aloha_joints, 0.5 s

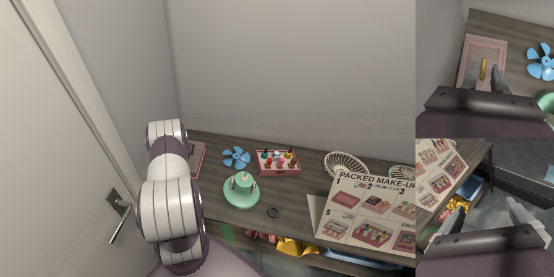R joints 93 -16 36 138 88 47 29, 210 -425 262, 72 -27 -64, -35 -94 0, 94. L joints 53 -2 83 67 104 14 56, 379 520 117, 53 31 -79, 49 -87 -1, 31. Torso joints 731. Base. Head 42 46. Camera 0 53 808, 52 46 -72, 66 -75 0
[0.919, -0.029, 1.441, 1.168, 1.817, 0.248, 0.983, 0.33, 1.621, -0.277, 0.623, 2.414, 1.539, 0.815, 0.505, 1.00, 0.731, 0.000, 0.000, 0.000, 0.726, 0.803]

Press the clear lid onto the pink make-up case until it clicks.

[0.907, 0.057, 1.528, 1.004, 1.878, 0.243, 0.934, 0.33, 1.620, -0.278, 0.623, 2.414, 1.541, 0.815, 0.504, 1.00, 0.731, 0.000, 0.000, 0.000, 0.725, 0.803]
